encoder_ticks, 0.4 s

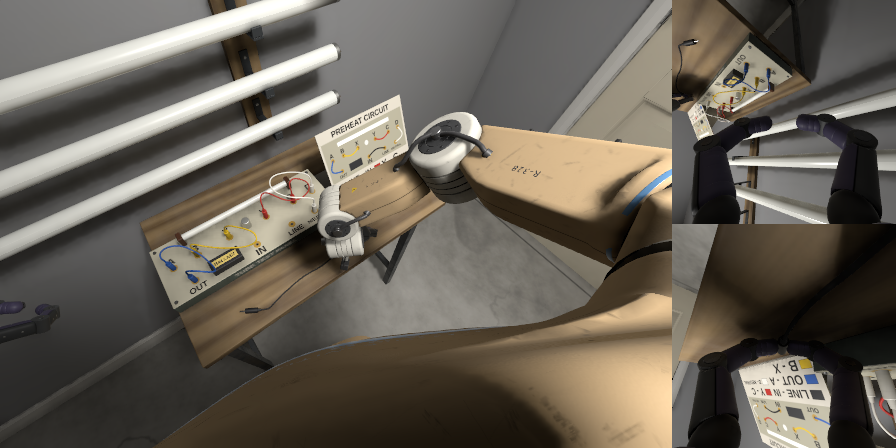R joints 63 2 -122 67 -61 -49 108, 430 -207 767, 50 -33 -80, 56 83 1, 7, tips 0 -13 129, 0 10 129. L joints 14 97 -39 139 -27 -22 5, 343 349 1010, 58 -27 -77, 42 91 0, 25, tips 0 21 130, 0 -20 131. Torso joints 587. Base. Head -21 59. Camera 79 -21 1440, 48 -18 -86, -35 -94 0
2767,2068,659,2809,1356,1486,3281,7,0,-13,129,0,10,129,2205,3150,1608,3631,1745,1793,2103,25,0,21,130,0,-20,131,587,0,0,2048,1812,2721

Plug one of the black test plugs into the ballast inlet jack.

2834,2162,812,2976,1275,1591,3436,0,0,2,119,0,-12,114,2205,3151,1607,3632,1746,1792,2103,25,0,21,130,0,-20,130,587,0,0,2048,1812,2721
